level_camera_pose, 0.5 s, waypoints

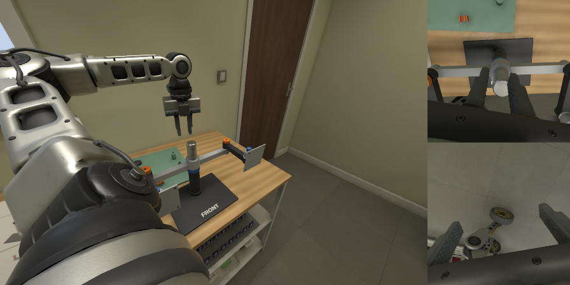R 336 508 -465, 0 100 0, -42 0 -91, 110. L -105 219 465, -3 100 9, 94 0 35, 28. Base. Head 55 30. Camera 1296, 0 50 87, 100 0 0
R584627134500600500458500409110 L474555366497600509594500535028 B500500500 E500500

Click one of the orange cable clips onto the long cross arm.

L444594370499600502583500556028
